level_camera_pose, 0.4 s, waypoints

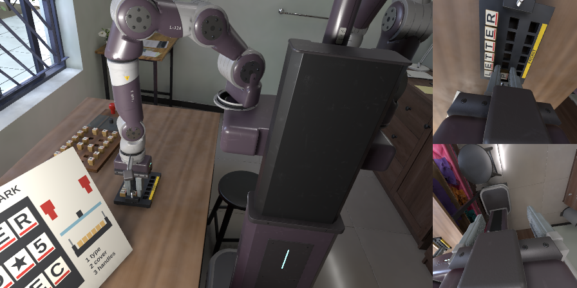R 468 381 1012, 0 100 0, 100 0 -8, 94. L -183 626 671, 0 100 0, 100 0 -7, 20. Base. Camera 661, 5 54 84, 100 -10 0
R617595503500600500600500492094 L454656418500600500600500493020 B500500500

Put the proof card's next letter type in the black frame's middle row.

L454648418
